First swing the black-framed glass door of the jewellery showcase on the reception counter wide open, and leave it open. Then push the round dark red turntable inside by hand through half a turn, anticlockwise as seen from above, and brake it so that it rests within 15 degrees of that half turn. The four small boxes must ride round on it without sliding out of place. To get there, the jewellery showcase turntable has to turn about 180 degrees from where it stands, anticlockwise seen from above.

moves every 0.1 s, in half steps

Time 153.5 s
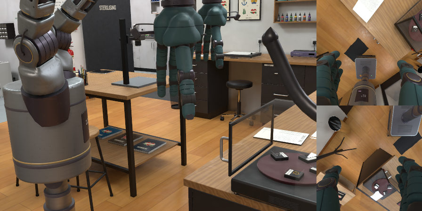C515 R518559479499600500488500599202t500381732i537616735m500616735r463616735e427431531 L561555636500600500512500401202t500620732i537383734m500383734r463383734e458444675

R496496502 L496496502
Ri500504499r500504499
Ri500517493r500517493
Ri500527487r500527487
Ri500531483r500531483
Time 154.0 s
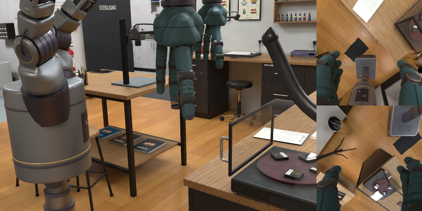C515 R517559479499600500488500599202t500381732i537638725m500616735r463638725e427431531 L561555636500600500512500401202t500620732i537383734m500383734r463383734e458444675

Ri500522486r500522486
Ri500520485r500520485
Ri500513489r500513489
hold
Rt500501500
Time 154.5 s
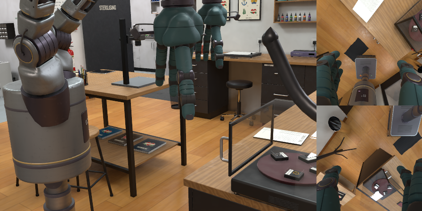C515 R518559479499600500488500599202t500381732i537660711m500616735r463660711e427431531 L561555636500600500512500401202t500620732i537383734m500383734r463383734e458444675

R500498509499502498500t500506500m500494500 L495496509
R503502516498506496500t500511500m500489500 L491492518
R511512532496512495500t500511500m500489500 L483488537
R518522551494520492500t500509499m500489499 L473482558
R528532571492526488500t500507499m500489499 L466478577
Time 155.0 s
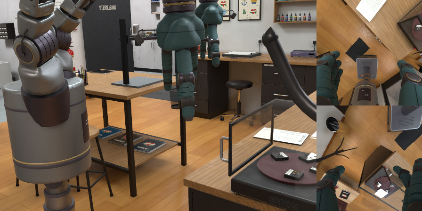C515 R521563486503600497499503600177t500395732i537659711m500600735r463659711e426430533 L557553644500600500512500401202t500620732i537383734m500383734r463383734e455440679

R532538583491528487500t500506500m500489500 L461472588
R535542590492526484500t500507500m500488500 L457470594
R538544591493524481500t500508500m500488500 L458472596
R538546591495520480500t500508500m500488500 L460472595
R538546591497516479500t500508500m500488500 L459472594
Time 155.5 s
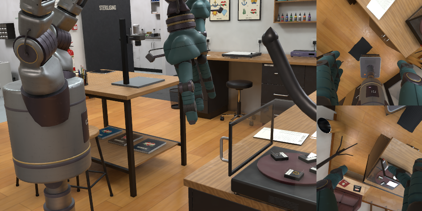C515 R532575508516598487524509597148t500405732i537659711m500581734r463659711e427427539 L547546667501600499512499401202t500620732i537383734m500383734r463383734e442431693

R537546589500510478500t500508500m500488500 L457472594
R537546589502506477500t500509500m500488500 L458472596
R534542583505502478500t500510500m500488500 L458472596
R530536574504500480500t500510500m500488500 L458472596
R522528558505498484500t500510500m500488500 L457474594
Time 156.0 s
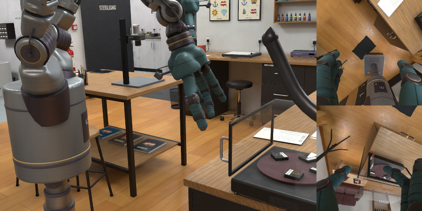C515 R542587528532594487530503595116t500418732i537659711m500562734r463659711e433427545 L537540691501600499512499401202t500620732i537383734m500383734r463383734e430425705

R513518540504496489500t500510500m500488500 L457472594
R505508520504498494500t500511500m500488500 L457472594
R500500509503498496500t500510500m500488500 L459470594
Rt500511500m500495500 L459472594
Rt500511500m500495500 L458474596
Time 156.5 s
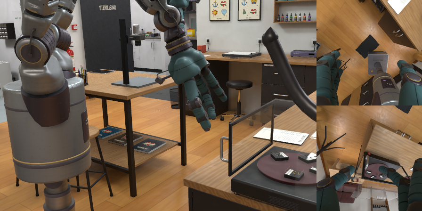C515 R543589532536593489529500596086t500433732i537659711m500547735r463659711e435427546 L526534715501600499512499401202t500620732i537383734m500383734r463383734e418421715

Rt500512500m500496500 L460476591
Rt500512500 L465478579
Rt500512500 L474482560
R497498499t500501500m500499500 L482486540
Rt500506499i500503497m500490498r500503497 L490492520
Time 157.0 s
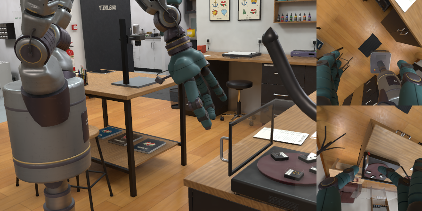C515 R543589532536593489529500596068t500446732i537659712m500543734r463659712e435427546 L519530731501600499512499401202t500620732i537383734m500383734r463383734e410420721

Rt500504499i500505495m500501500r500505495
Rt500506500m500503501
Rt500501500m500503501 L497496499
Rt500503500i500504496m500502500r500504496
Rm500501500
Ri500504496r500504496
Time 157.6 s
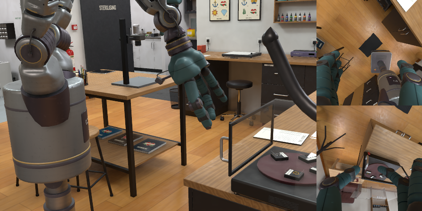C515 R543589532536593489529500596063t500452732i537656714m500544735r463656714e435428546 L519530732500600500512500401202t500620732i537383734m500383734r463383734e410420721

R496494500i500504496r500504496 L496496500
R496492500i500504496r500504497 L494494501
Ri500505496
Rr500506494 L496496502
Ri500507494r500506494
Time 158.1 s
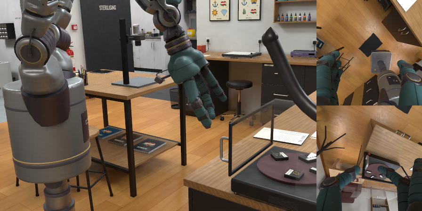C515 R543589532536593489529500596062t500453732i537658712m500544735r463656714e435427546 L519529732500600500512500401202t500620732i537383734m500383734r463383734e410420721

Rt500502500i500507493m500498500r500507493
R499504498t500507500m500493500r500509492
R503510496t500512500m500488500
R510526493t500512500m500488500
R518540491t500512500m500488500
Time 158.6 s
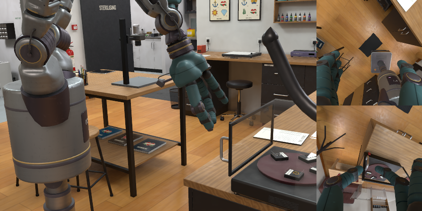C515 R545593531536593490529500596038t500465732i537657713m500531735r463660711e438429546 L519529732500600500512500401202t500620732i537383734m500383734r463383734e410420721

R522554487t500507500m500499500
R524558486t500505499i500506495m500492498r500503497
R522558487t500501500i500507493m500498500r500504496
R522552489t500504500m500496500
R518544491t500506499i500503497m500493498r500504496
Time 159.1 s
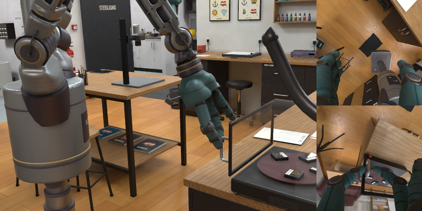C515 R551608527535593490529500596025t500472732i537658712m500525734r463659712e452438545 L519529732500600500512500401202t500620732i537383734m500383734r463383734e410420721

R514538493t500500501i500506495m500499500r500505495
R512530497t500501500m500498500
R508526498t500509497i500502498m500488496r500502498
R506518499t500502500i500503497m500499500r500506494
R504510498t500499501i500504496m500504502r500504496
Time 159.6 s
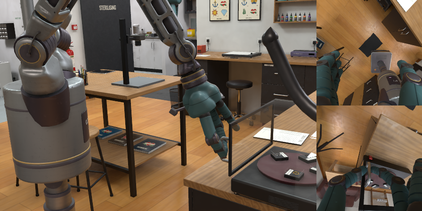C515 R555616526536593490529500596012t500477731i537659711m500518732r463656714e460444546 L519529732500600500512500401202t500620732i537383734m500383734r463383734e410420721

R500502500r500504496
R498498501r500504497
Rr500504496
Ri500505495r500506494
Rr500506494
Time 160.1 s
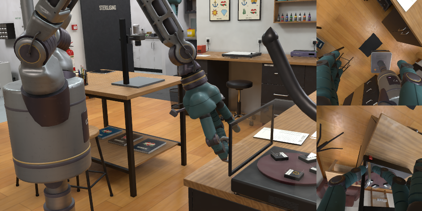C515 R555617526536593489529500596020t500474732i537661710m500523735r463654716e460444546 L519529732500600500512500401202t500620732i537383734m500383734r463383734e410420721

Ri500505495r500506495
Rt500504500i500504496m500495500r500511491
Rt500505500
Rt500505500i500504496m500495500
Rt500505500m500495500
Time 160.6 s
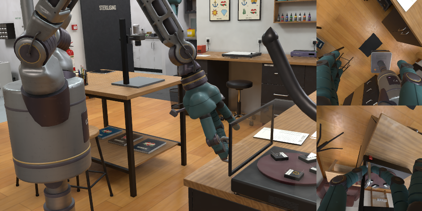C515 R555617526536593489529500596010t500479732i537659711m500518735r463662709e460444546 L519529732500600500512500401202t500620732i537383734m500383734r463383734e410420721

Rt500505500m500495500
Rt500505500m500495500
Rt500505500m500495500
Rt500501500m500499500
Rt500505498i500503497m500491496r500500499
Rt500511495i500499501m500481491r500495504
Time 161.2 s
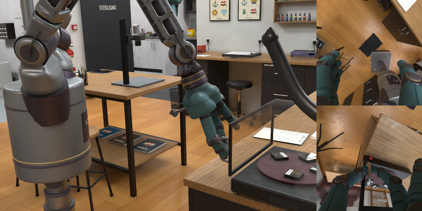C515 R555617526536593489529500596000t500484732i537658712m500512735r463661709e460444546 L519529732500600500512500401202t500620732i537383734m500383734r463383734e410420721

Rt500517492i500494505m500474487r500491507
Ri500491507m500475487r500491507
R496494502t500518492i500490508m500473487r500493505
R491494504500502500500t500519491i500491506m500473486r500497502
R487494509500504500500t500521490i500494504m500469483r500499501
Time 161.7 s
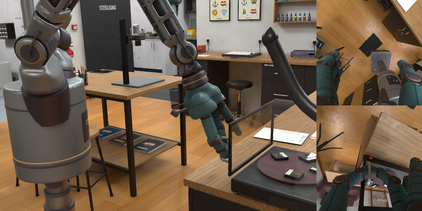C515 R556617526536593489529500596000t500487730i537645722m500507733r463642725e461444546 L519529732500600500512500401202t500620732i537383734m500383734r463383734e410420721

R481494516498506501500t500520490i500497502r500501499
R475494521498508501500t500521490
R473494527498510501500
R475496526498512501500r500496502
R479496521499510503500i500503498r500494503
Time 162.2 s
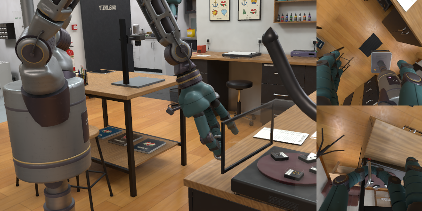C515 R551617531536592487536500593000t500487730i537639726m500508733r463641725e462441558 L519529732500600500512500401202t500620732i537383734m500383734r463383734e410420721

R485496514499508503500r500494503
R490496507m500467482r500494503
Rr500493503
R496496500500500500500r500493503
Rr500494503
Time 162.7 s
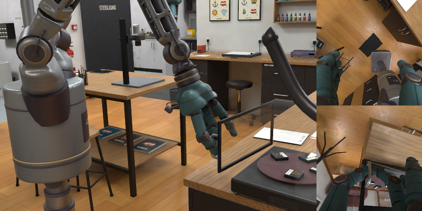C515 R549617533534593485540500592000t500487731i537639726m500508733r463630730e463440562 L519529732500600500512500401202t500620732i537383734m500383734r463383734e410420721

Rr500495502
R495498504t500520490m500468483r500495502
R488498512500504500500r500497501
R477496527500512500500t500521490m500467482
R468496544500520500500
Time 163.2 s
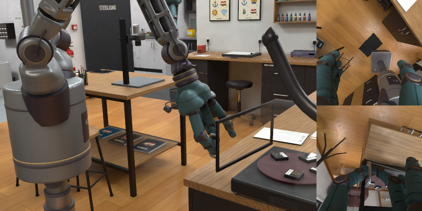C515 R547617535534593484543499590000t500487731i537639726m500508733r463624732e463440566 L519529732500600500512500401202t500620732i537383734m500383734r463383734e410420721

R464496558498524501500
R460496569498528501500
R458496578498530501500e506500626
R458498587499534503500
R458498601497538504500
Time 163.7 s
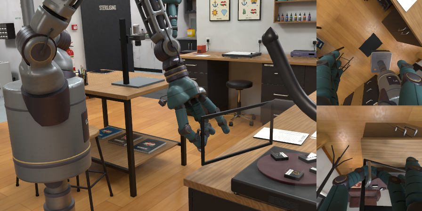C515 R537617552530593477564498577000t500488730i537639726m500507733r463624732e464438594 L519529732500600500512500401202t500620732i537383734m500383734r463383734e410420721

R460498613496542502500t500521490
R469498613496540502500
R476498614499540503500
R485498614502540504500
R493500613501540502500
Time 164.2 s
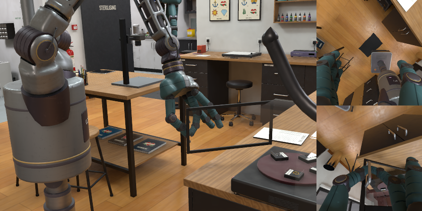C515 R529616580519592466588500548000t500487731i537639726m500508734r463624732e458440624 L519530732500600500512500401202t500620732i537383734m500383734r463383734e410420721

R500500614501540502500
R509500614503538501500m500466481
R517500612503538501500
R524500608503538501500
R532500607503540501500
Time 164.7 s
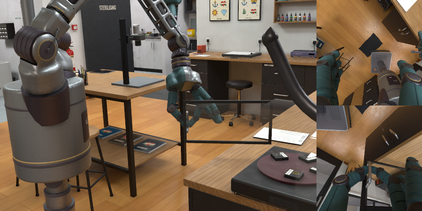C515 R532616609505592461599500513000t500487731i537639726m500509734r463624732e457449641 L519530732500600500512500401202t500620732i537383734m500383734r463383734e410420721

R539500603504540500500
R547500600504538500500
R554500596504538498500
R560500591504538498500
R566500585504538498500
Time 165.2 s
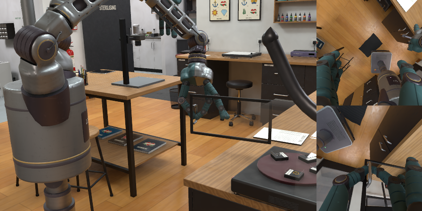C515 R543616636491592462597500476000t500488731i537639726m500509734r463624732e465466651 L519530732500600500512500401202t500620732i537383734m500383734r463383734e409420721

R572500578504538498500
R574500573504536498500
R570500561505534497500
R560500549505528496500
R542500531505518496500
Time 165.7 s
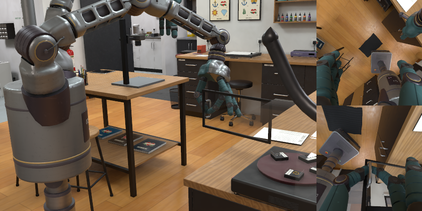C515 R560616654479592467585500447000t500488731i537639726m500509734r463624732e480492652 L519530732500600500512500401202t500620732i537383734m500383734r463383734e409420721

R524500517504510498500
R509498505
hold
R500498496
hold
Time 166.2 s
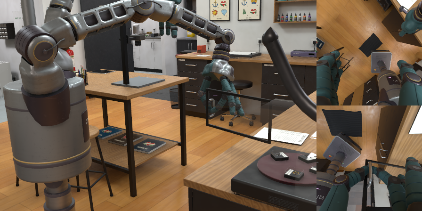C515 R563616657478592469582500442000t500488731i537639726m500509734r463624732e483497650 L519529732500600500512500401202t500620732i537383734m500383734r463383734e409420721

hold
Rt500519491i500505497m500469483r500503499
R498498496t500506495i500507495m500486491r500516492
Rt500487500i500516488m500510499r500527484
Rt500482501i500512491m500522501r500532479
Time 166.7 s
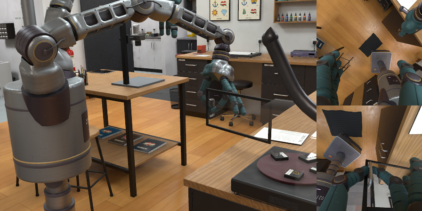C515 R563617657478592469582500443001t500484729i537650718m500513732r463645721e483497650 L519530732500600500512500401202t500620732i537383734m500383734r463383734e409420721

Rt500479502i500513490m500522502r500524482
Rt500484502i500512490m500516502
Rt500492501m500505501r500506495
Rt500498500
R500494496
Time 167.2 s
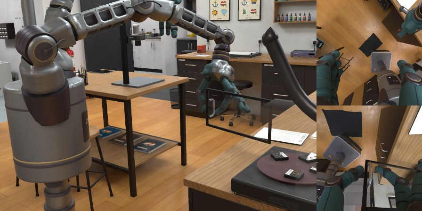C515 R563617657478592469582500443039t500465732i537664707m500532735r463664706e483497650 L519529732500600500512500401202t500620732i537383734m500383734r463383734e409420721

R499488498
R500476500
R502462504
R505444506503500496500
R504428509505498493500
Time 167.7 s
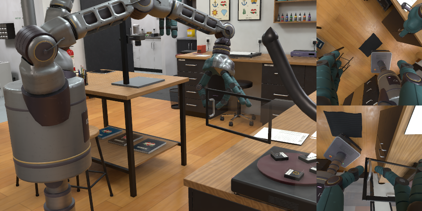C515 R565608659480593470582499443038t500466731i537664707m500532735r463664706e482493650 L519530732500600500512500401202t500620732i537383734m500383734r463383734e409420721

R505414511509498491500
R506402513512496488500
R507402505514496482500
R497412490515496481500
R488430466512496483500
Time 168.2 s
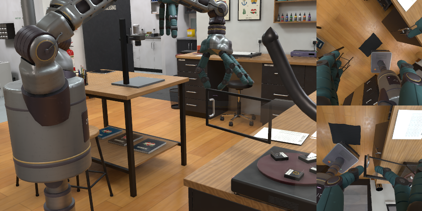C515 R566587660494598481584495446038t500466731i537664707m500532735r463664706e472469645 L519530732500600500512500401202t500620732i537383734m500383734r463383734e410420721

R479454439507496488500
R469474419505496491500e459430467
R463488402501496493500
R461492394499496494500
R461492392499496494500
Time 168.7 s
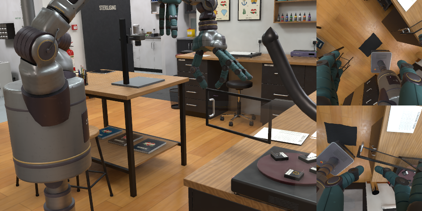C515 R559583638503599484586489449038t500466731i537664707m500532735r463664706e459447635 L519529732500600499512500401202t500620732i537383734m500383734r463383734e410420721

R461496394499498494500
R465502397497498490500
R471510405494496487500
R481522411490496480500
R491534418488496475500
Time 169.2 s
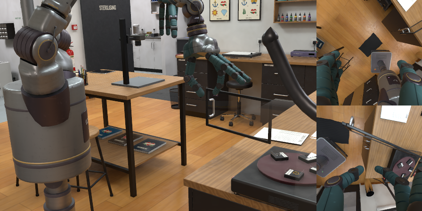C515 R553587613517597482585476453038t500466731i537664707m500532735r463664706e450435624 L519529732500600500512500401202t500620732i537383734m500383734r463383734e410420721

R498544423485496469500
R502550428483496466500
R503552429482496464500
R504554427484496463500
R504552427483496461500
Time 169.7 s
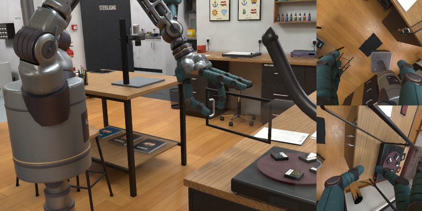C515 R555600594546585473575447461038t500466731i537664707m500532735r463664706e447439637 L519529732500600500512500401202t500620732i537383734m500383734r463383734e410420721

R505552428484496463500
R504546436484496468500
R504538445488498475500
R503526461491500482500
R501516475494500487500
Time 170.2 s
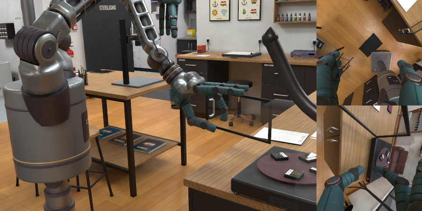C515 R558610581565569468561428469038t500466731i537664707m500532735r463664706e454460657 L519530732500600500512500401202t500620732i537383734m500383734r463383734e410420721

hold
hold
hold
hold
hold
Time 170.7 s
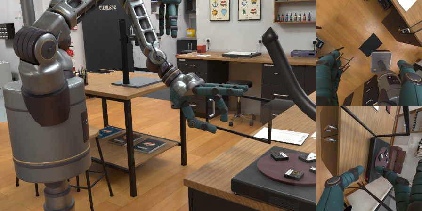C515 R558610581566568467560426470038t500466731i537664707m500532735r463664706e454464661 L519529732500600500512500401202t500620732i537383734m500383734r463383734e410420721

hold
R498498496
R500500496
hold
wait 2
Rt500506501i500504496m500501500r500497502
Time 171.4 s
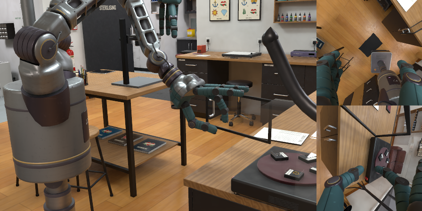C515 R558611580566568467560426470038t500466731i537664707m500532735r463664706e455464660 L519530732500600500512500401202t500620732i537383734m500383734r463383734e410420721

Rt500519496i500493506r500487510
Rt500526489i500487511r500487510
Rt500526488i500487511r500487510
Rt500524486r500486509
Rt500523484i500498501r500486509
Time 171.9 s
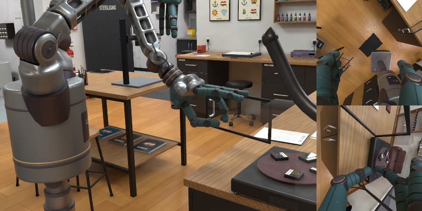C515 R558610580566568467560426470008t500497720i537650719m500533735r463646720e455464660 L519529732500600500512500401202t500620732i537383734m500383734r463383734e410420721

Rt500522483i500498501r500486508
Rt500520482i500496502r500486508
Rt500518482i500492505r500489505
Rt500516485i500491506r500492503
Rt500513487i500491505r500494502
